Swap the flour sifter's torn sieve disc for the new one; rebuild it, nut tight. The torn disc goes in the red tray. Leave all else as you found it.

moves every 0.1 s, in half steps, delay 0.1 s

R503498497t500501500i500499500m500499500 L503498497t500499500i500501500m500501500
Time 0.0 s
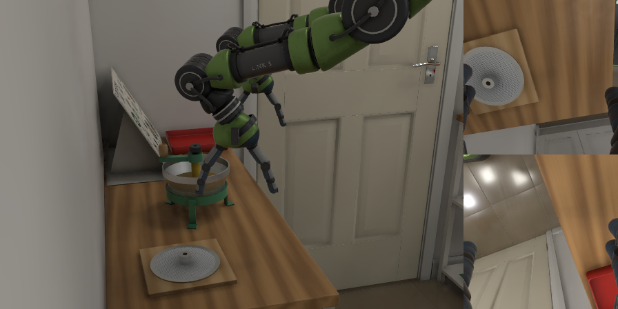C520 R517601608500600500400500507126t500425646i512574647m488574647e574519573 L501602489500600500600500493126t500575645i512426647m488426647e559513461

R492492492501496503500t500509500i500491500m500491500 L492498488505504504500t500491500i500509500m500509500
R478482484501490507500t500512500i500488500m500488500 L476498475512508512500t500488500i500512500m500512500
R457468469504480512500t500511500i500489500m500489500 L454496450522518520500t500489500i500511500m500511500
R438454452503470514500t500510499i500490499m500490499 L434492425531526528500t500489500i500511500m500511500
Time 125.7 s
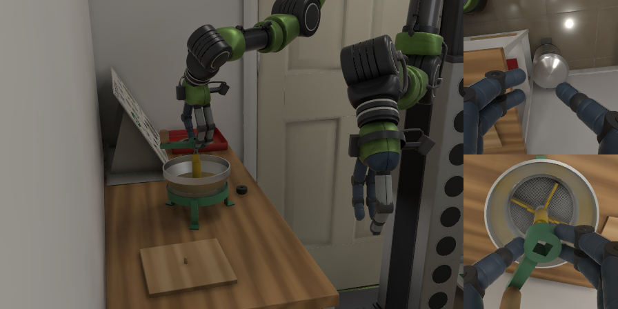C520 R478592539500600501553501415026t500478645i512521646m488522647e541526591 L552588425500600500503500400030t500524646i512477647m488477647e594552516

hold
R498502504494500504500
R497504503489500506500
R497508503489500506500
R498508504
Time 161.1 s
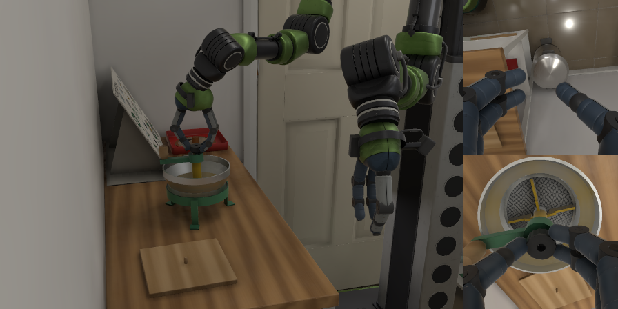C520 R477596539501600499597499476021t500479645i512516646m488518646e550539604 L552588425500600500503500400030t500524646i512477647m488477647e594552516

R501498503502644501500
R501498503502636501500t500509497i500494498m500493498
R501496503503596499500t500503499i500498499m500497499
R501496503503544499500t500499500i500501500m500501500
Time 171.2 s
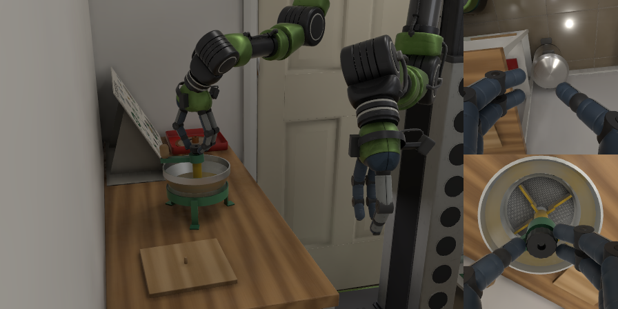C520 R477596539502600500589499454028t500476644i512521646m488522646e546533597 L552588425500600500503500400030t500524646i512477647m488477647e594552516

R501498503497358501500t500503501i500497501m500496501
R501498503497366501500t500498501
R499498502497406503500t500502499i500500499m500500499
R501498503497458503500t500507497i500497498m500497498
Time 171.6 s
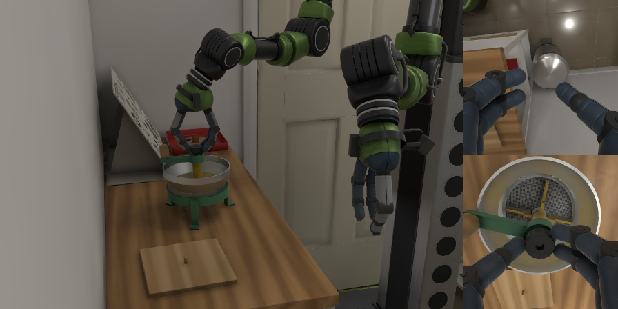C520 R477596539501600501595498532026t500476646i512518647m488519647e551542608 L552588425500600500503500400030t500524646i512477647m488477647e594552516

R501498503499530502500t500515496i500491497m500491497
R502498501500586500500t500514496
R502498501500624500500
R501498503500640500500
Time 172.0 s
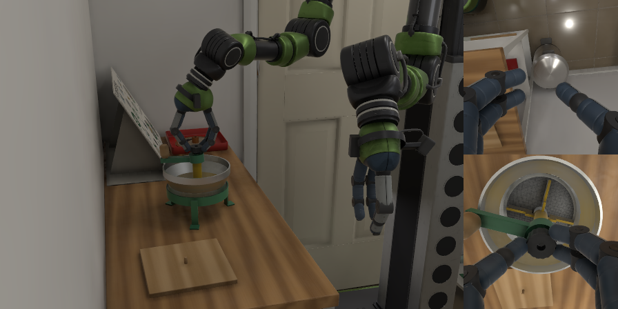C520 R477596539501600500599499516021t500479645i512516646m488518646e552542608 L552588425500600500503500400030t500524646i512477647m488477647e594552516

R501498503501644503500m500492497
R501498503502644501500
R501498503502644501500i500492497
R498498504502638501500t500509497i500494498m500494498
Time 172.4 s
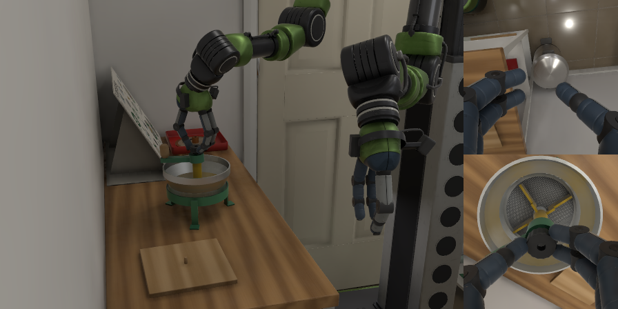C520 R477596539501600499579498439020t500480645i512516646m488518646e546534598 L552588425500600500503500400030t500524646i512477647m488477647e594552516

R498496504504598502500t500503499i500498499m500498499
R500496504504546502500t500499500i500501500m500501500
R500498504502480501500t500498500i500502500m500502500
R500498504500432500500t500497500i500503500m500503500
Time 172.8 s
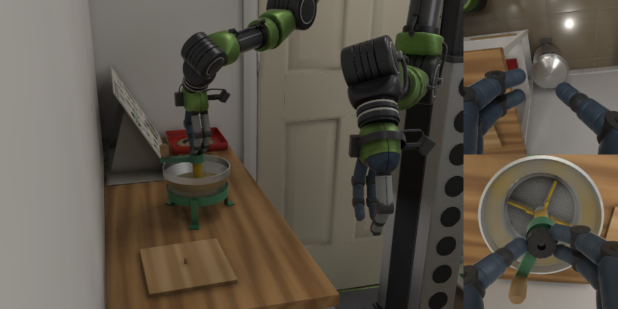C520 R477596539500600500541500409023t500478645i512518646m488520646e538522589 L552588425500600500503500400030t500524646i512477647m488477647e594552516

R500498504500422500500i500503500
R502496505501434503500t500498500
R503496503501450503500t500501500
R501498503499456502500t500501500
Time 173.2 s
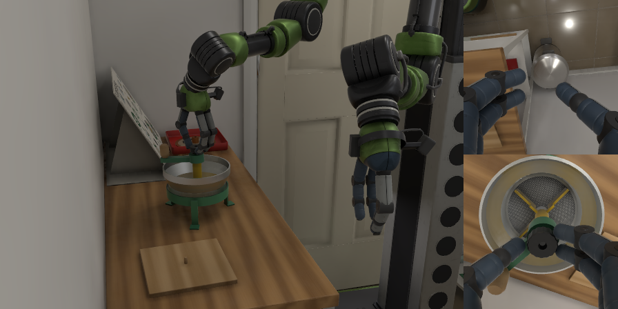C520 R477596539500600500573500432029t500475645i512521646m488522646e543529594 L552588425500600500503500400030t500524646i512477647m488477647e594552516

R502500501500458500500t500501500i500502500m500501500
R501500503500454500500t500499500m500502500
R502498501498432499500i500503500
R503498503498406499500t500503501i500497501m500497501
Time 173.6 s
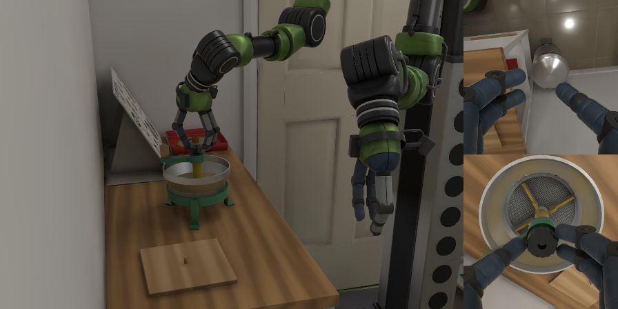C520 R477596539501600501589500454030t500476645i512523646m488523646e546534598 L552588425500600500503500400030t500524646i512477647m488477647e594552516

R503498503497386501500
R502498505499386502500t500504500m500496500
R501498503498418504500t500501499i500500499m500499499
R501498503499456502500t500505498i500498499m500497499
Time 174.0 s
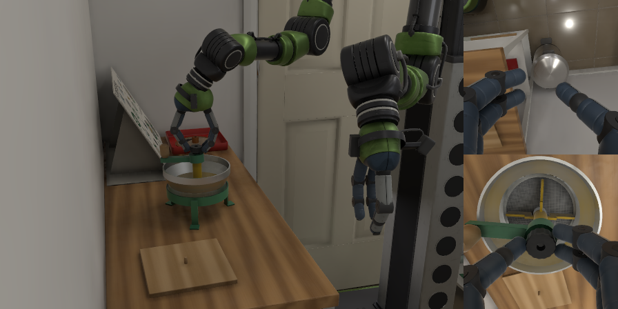C520 R477596539501600501599499514025t500478646i512520647m488520647e551540606 L552588426500600500503500400030t500524646i512477647m488477647e594552516

Rt500510497i500494498m500494498
Rt500513495i500492497m500492497
Rt500511496
Rt500512496i500492498m500491498
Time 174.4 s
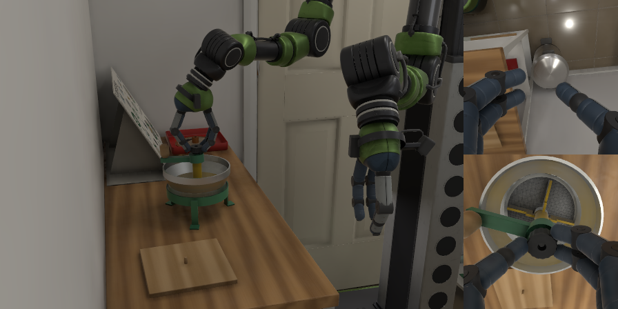C520 R477596539500600501597500526021t500480645i512518646m488519646e552542608 L552588425500600500503500400030t500524646i512477647m488477647e594552516

Rt500522491i500484495m500483494
R504502502497500501500t500535480i500474488m500472487
R504506502497502501500t500539474i500470484m500468483
R504510502t500539475i500470485m500468484
R504512502500508500500t500538476
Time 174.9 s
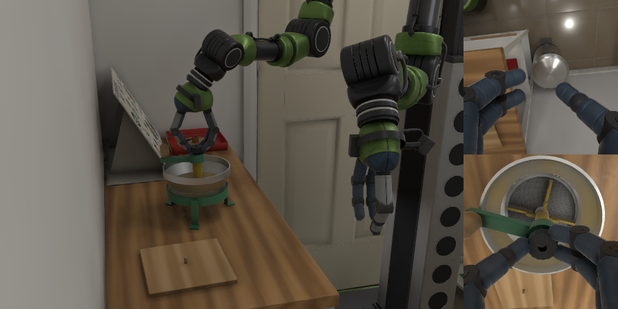C520 R477597539500600499597500525018t500482644i512516645m488518645e552542609 L552588425500600500503500400030t500524646i512477647m488477647e594552516

R506512502500518500500m500467484
R506512502501530498500t500538476m500467483
R506510502501538498500
R504510502500536500500
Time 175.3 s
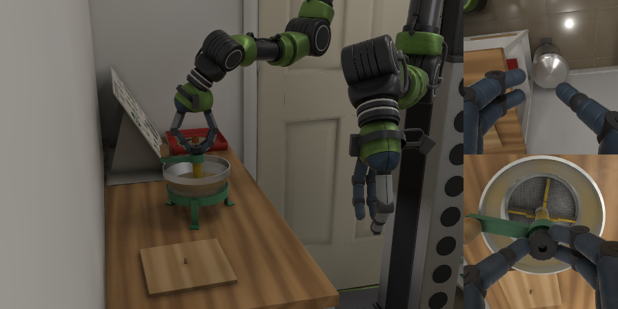C520 R477597539500600499599500515018t500482644i512516645m488518645e551541608 L552588426500600500503500400030t500524646i512477647m488477647e594552516

R504508502500528500500
R506508502500520500500
R504508502500518500500
R504508502500516500500
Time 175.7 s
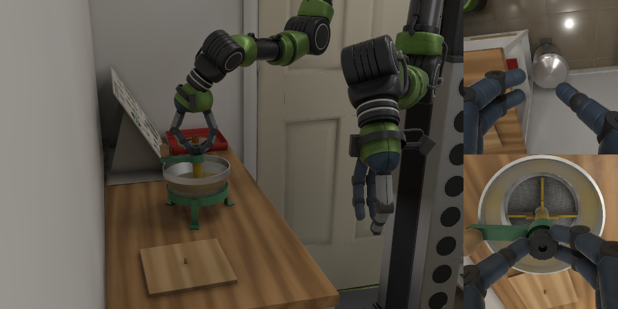C520 R477597539500600499600500500018t500482644i512516645m488518645e551540606 L552588425500600500503500400030t500524646i512477647m488477647e594552516

R504508502500516500500
R506508502500516500500
R501498503500498500500
hold
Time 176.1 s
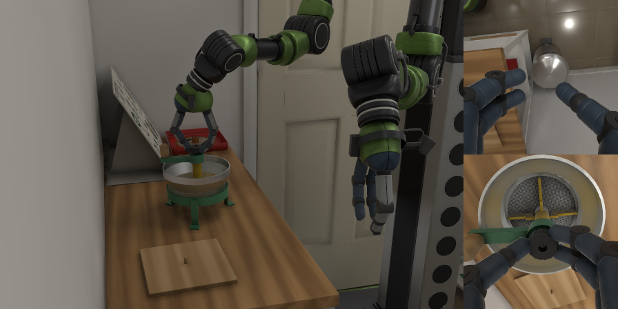C520 R477597539500600499600500492018t500482644i512516645m488518645e550540605 L552588425500600500503500400030t500524646i512477647m488477647e594552516

R501500503500492500500
hold
R502500501
hold
R501504503501502503500
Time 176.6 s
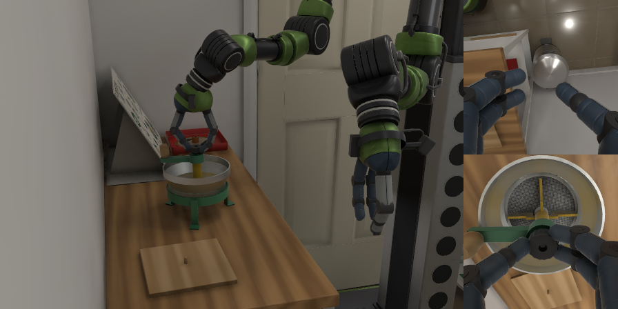C520 R477597539501600499600499497018t500482644i512517645m488518645e550540605 L552588425500600500503500400030t500524646i512477647m488477647e594552516

R501506503
Ri500469484
R501506503500506500500
R501508503500516500500
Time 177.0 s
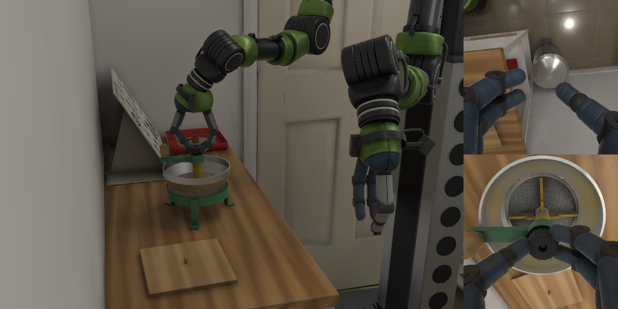C520 R477597539500600500600500497018t500482644i512517645m488518645e551540605 L552588425500600500503500400030t500524646i512477647m488477647e594552516

R501508503500526500500
R501508503500532500500
R501508503500534500500
R503508503500536500500
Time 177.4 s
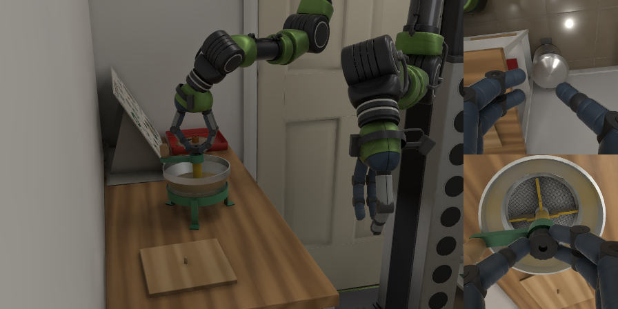C520 R477597539500600500599500484018t500482643i512516645m488518645e550539603 L552588425500600500503500400030t500524646i512477647m488477647e594552516

R501506503499532502500
R501506503499524502500
hold
Rt500537477i500472486m500464482
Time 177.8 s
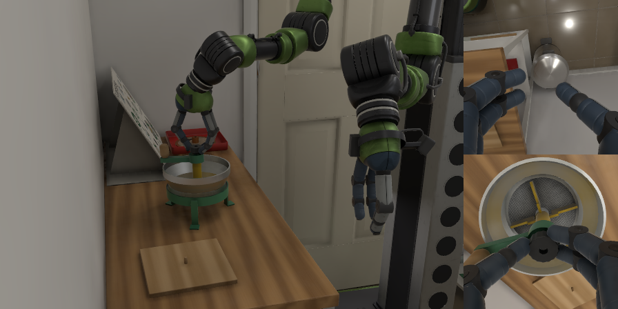C520 R477597540500600499595500469017t500482643i512514644m488520646e549537602 L552588426500600500503500400030t500524646i512477647m488477647e594552516

hold
hold
R501502498502500501500t500524488i500483493m500477491
R501500498t500504498i500497499m500496499
R500498496t500499500i500501500m500501500
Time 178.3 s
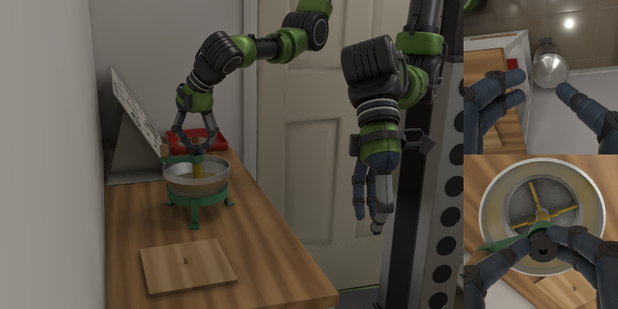C520 R477597540500600500595500468017t500482643i512514644m488519646e549537601 L552588425500600500503500400030t500524646i512477647m488477647e594552515

R500498496500496500500t500498500i500502500m500502500
R500498496500478500500i500502500m500502500
R500496496500460500500t500498501i500502501m500500501
R501496498499462502500t500504500i500497500m500496499
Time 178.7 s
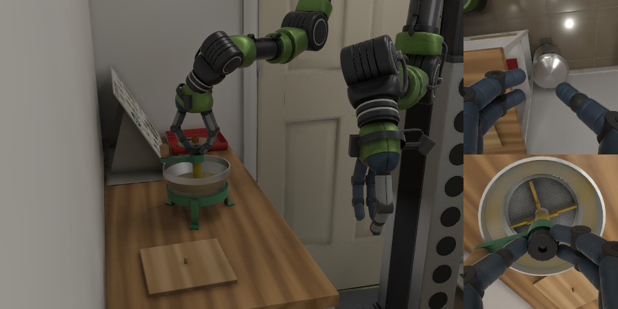C520 R477597539500600500596500471024t500479644i512518645m488522646e549537601 L552588425500600500503500400030t500524646i512477647m488477647e594552516

R502496501499476502500t500509498i500492499m500492498
Ri500492498
Rt500505499i500494499m500497500
Rt500506498i500493498m500497499
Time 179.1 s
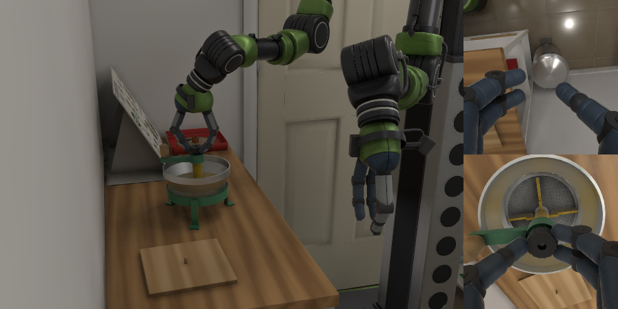C520 R477597539500600500599500488021t500480644i512519646m488519645e550539603 L552588425500600500504500400030t500524646i512477647m488477647e594552516

Rm500496499
Rt500507498i500492498
hold
R501500503t500514495i500486495m500490497
R501504503t500524488i500478491m500482493
R501508503t500528485i500475489m500479491
R501510503498502499500t500528485i500474488m500478491
R501510503500508500500t500531483i500471486m500475489
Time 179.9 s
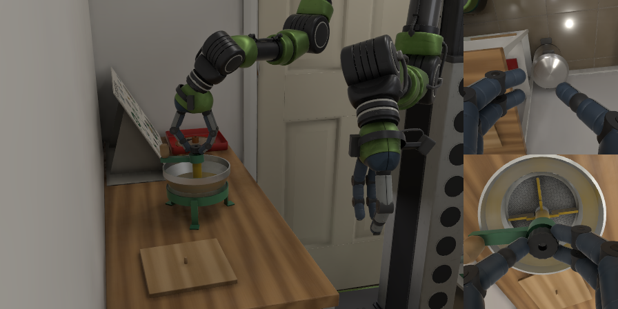C520 R477597539500600500599500488019t500482643i512518646m488518645e550539603 L552588425500600500503500400030t500524646i512477647m488477647e594552516

R501510503500520500500t500534480i500468484m500472487
R501508503500530500500t500537477i500465482m500469485
R501508503500538500500i500466482
R501508503500542500500
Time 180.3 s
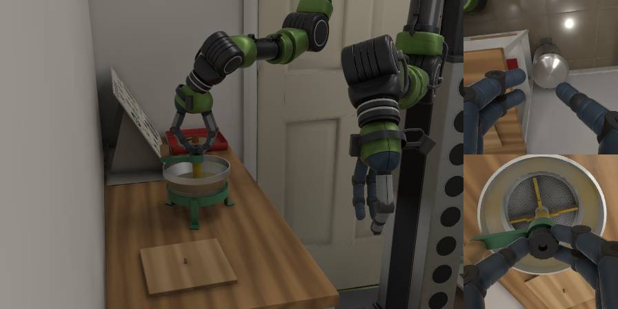C520 R477597539500600500597500477018t500482643i512518646m488518645e549538602 L552588425500600500503500400030t500524646i512477647m488477647e594552516

R501508503500544500500
R501498503500494500500
hold
hold
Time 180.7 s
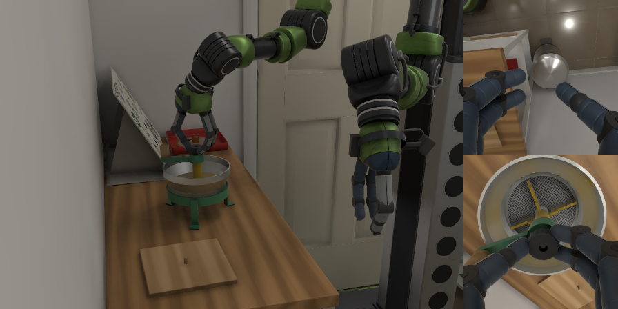C520 R477597539501600500594499467018t500482643i512518645m488517645e547535600 L552588425500600500503500400030t500524646i512477647m488477647e594552516

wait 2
R501498503499500502500t500527486i500475489m500478491
Rt500508497i500492498m500493498
R501496503t500499500i500501500m500501500
R501492503t500498500i500502500m500502500
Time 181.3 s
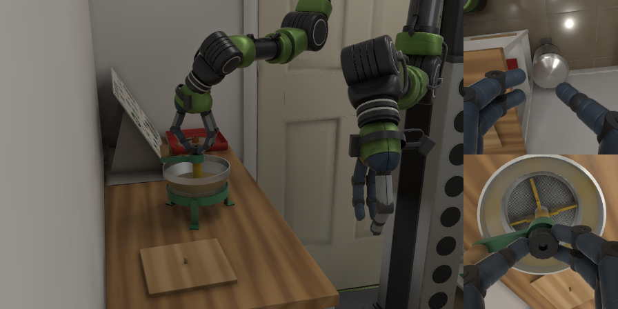C520 R477597539500600500596499472019t500482643i512518646m488517646e548537601 L552588425500600500503500400030t500524646i512477647m488477647e594552516

R499478502500498500500t500497500i500503500m500503500
R501458503t500496500i500504500m500504500
R508426506t500490501i500509500m500509500
R522404514t500492501i500509500m500509500
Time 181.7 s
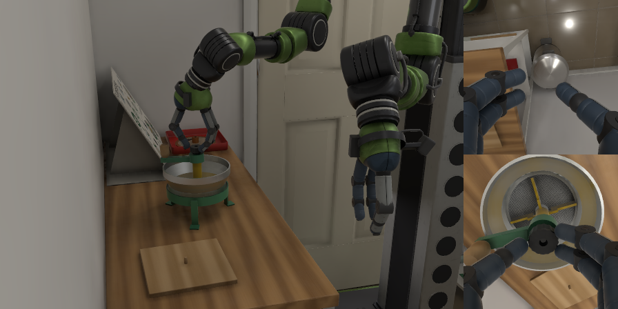C520 R476594539500600500596500473027t500478644i512523646m488521646e549537601 L552588425500600500503500400030t500524646i512477647m488477647e594552516

R551400528500502500500t500494501i500506500
R580414542m500503500
R606446557
R620472566
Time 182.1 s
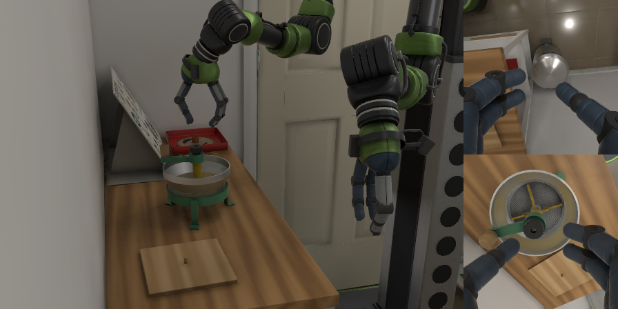C520 R483579542500600499596500472043t500470645i512530646m488530646e553541604 L552588425500600500503500400030t500524646i512477647m488477647e594552516

R623494569502500501500
R616502564
R595504553t500499500
R571504538
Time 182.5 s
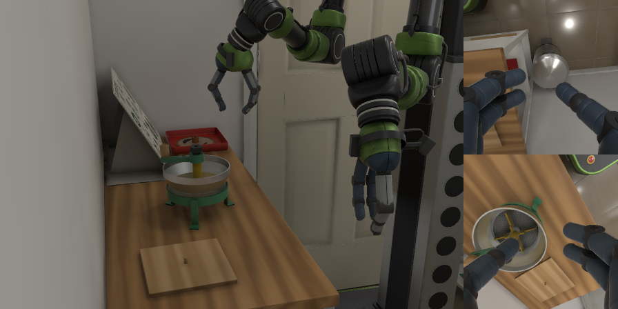C520 R503576552499600499596501472043t500470645i512530646m488530646e565549616 L552588425500600500503500400030t500524646i512477647m488477647e594552516

R540502523
R520502510
hold
hold
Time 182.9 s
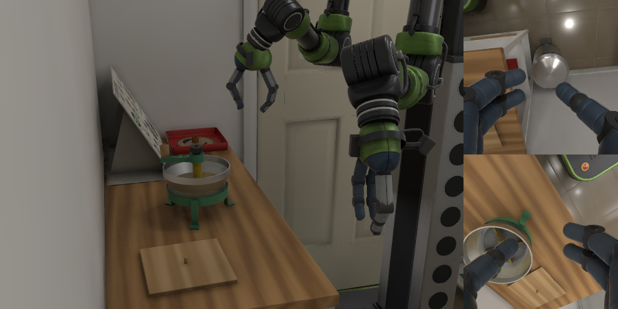C520 R512576557499600500596501472044t500469645i512530646m488530646e570552621 L552588425500600500503500400030t500524646i512477647m488477647e594552516

hold
hold
hold
hold
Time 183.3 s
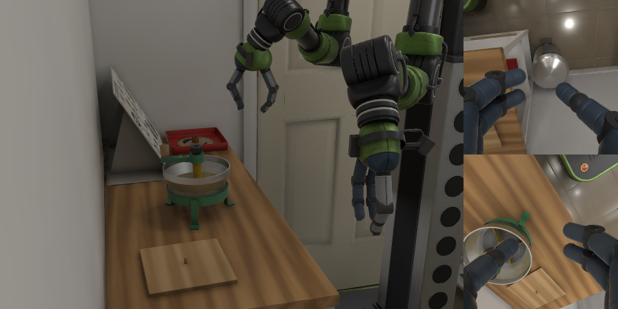C520 R512576557499600500596501472044t500469645i512530646m488530646e570552621 L552588425500600500503500400030t500524646i512477647m488477647e594552516

R501500503
hold
hold
hold
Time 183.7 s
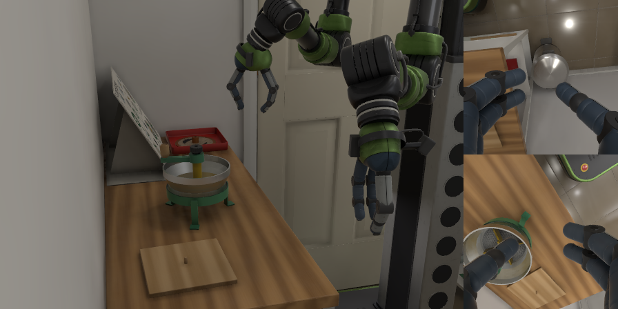C520 R512576557499600500596501472044t500469645i512530646m488530646e570552621 L552588425500600500503500400030t500524646i512477647m488477647e594552516

R503500503
done
